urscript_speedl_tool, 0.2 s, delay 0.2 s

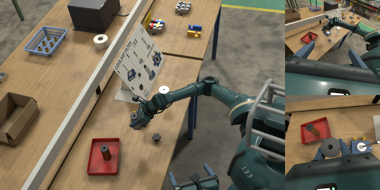R -163 1224 916, -67 74 8, 11 -1 99, 40. L 64 955 493, -23 44 87, 97 3 24, 110. Base. Camera 1390, -7 75 66, 100 9 0

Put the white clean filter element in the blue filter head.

speedl(in_tool([0.076, 0.223, -0.043, -0.37, 0.05, 0.37]), a=5) # right
rq_move(175) # right
speedl(in_tool([0.000, 0.000, 0.000, 0.00, 0.00, 0.00]), a=5) # left
rq_move(0) # left
set_base([0.000, 0.000, 0.00])
